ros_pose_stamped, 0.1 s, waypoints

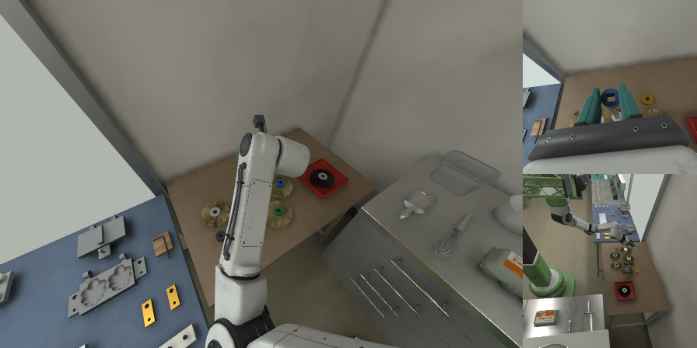R 890 -12 260, 82 7 -57, 8 -100 0, 33. Base. Head -31 50. Camera 508 155 649, 55 -33 -77, -52 -86 0
pose: {position: {x: 0.8897, y: -0.0123, z: 0.2601}, orientation: {x: -0.886, y: -0.037, z: -0.462, w: 0.018}}
gripper: {position: 0.0325}
base: {forward: 0.0000, left: 0.0000, turn_left: 0.000}
head: {pan: -0.541, tilt: 0.872}

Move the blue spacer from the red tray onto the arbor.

pose: {position: {x: 0.8916, y: -0.0093, z: 0.2589}, orientation: {x: -0.886, y: -0.031, z: -0.462, w: 0.015}}
gripper: {position: 0.0000}
head: {pan: -0.550, tilt: 0.867}
